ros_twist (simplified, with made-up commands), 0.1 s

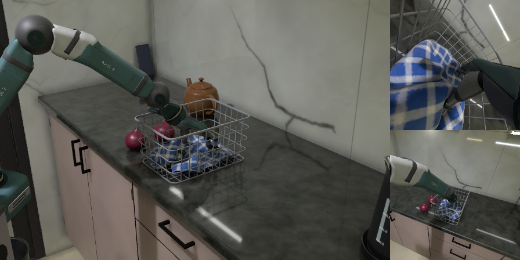R 355 -537 39, -7 -6 -100, 57 -82 1, 94, tips 15 -9 123, 21 99 125, 4 103 125. Camera -939 -776 674, 91 17 -39, 18 -98 -2

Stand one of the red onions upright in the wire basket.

twist: {linear: {x: 0.000, y: -0.001, z: 0.169}, angular: {x: 0.00, y: 0.00, z: 0.00}}
gripper: {position: 0.087}
thumb: {thumb_x: 0.000, thumb_y: 0.032, thumb_z: 0.017}
index: {index_x: -0.001, index_y: -0.030, index_z: 0.011}
middle: {middle_x: 0.000, middle_y: 0.000, middle_z: 0.000}
